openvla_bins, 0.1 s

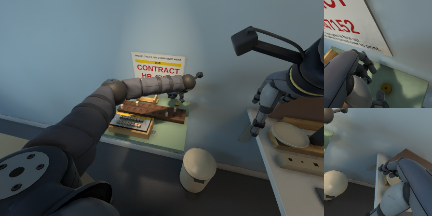R 227 14 311, 0 73 69, 52 -59 62, 96, tips 15 -12 123, 21 106 124, 4 106 125, -13 107 122, -28 104 102. L 94 -56 790, 17 63 76, 59 55 -59, 22, tips 16 -21 106, 17 -73 107, 6 -43 74, -10 -40 66, -21 -39 60. Camera 1352, 0 -73 -69

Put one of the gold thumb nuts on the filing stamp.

128 128 128 128 128 128 255 128 128 128 128 128 128 128 128 128 128 128 128 128 128 128 128 134 134 128 128 128 62 128 128 128 128 128 128 128 128 128 128 128 128 128 128 128
